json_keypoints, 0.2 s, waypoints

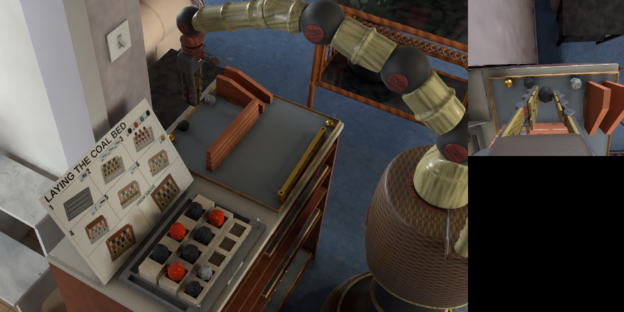R 805 -196 115, 0 0 -100, -25 -97 0, 33. Base. Camera 297 1135 1369, 18 -65 -73, -96 -28 1
{"arm": {"points": [804.5, -196.2, 234.6, 811.7, -169.9, 114.7, 798.4, -221.6, 114.4]}, "base": [0.0, 0.0, 0.000]}

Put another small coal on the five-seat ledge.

{"arm": {"points": [787.8, -156.7, 262.6, 789.8, -146.4, 142.7, 784.8, -165.8, 142.6]}, "base": [0.1, 0.0, 0.000]}
